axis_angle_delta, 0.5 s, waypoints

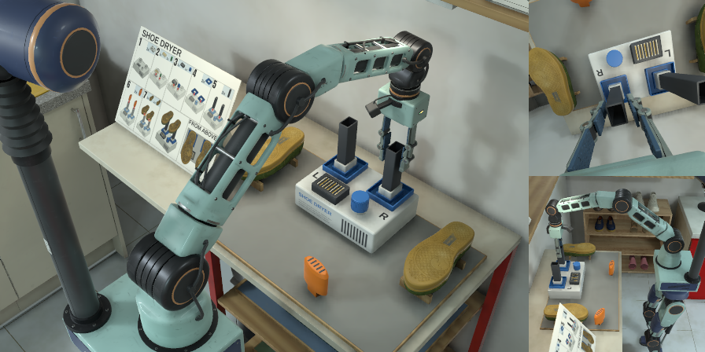R 657 -26 209, 0 1 -100, 0 100 1, 45. Base. Camera -342 -641 1187, 51 54 -67, 71 -71 -3

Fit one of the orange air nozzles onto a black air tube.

position: -0.5 -0.1 6.3; rotation: -0.15 -0.48 0.87 1.7
base: 0.0 0.0 0.0
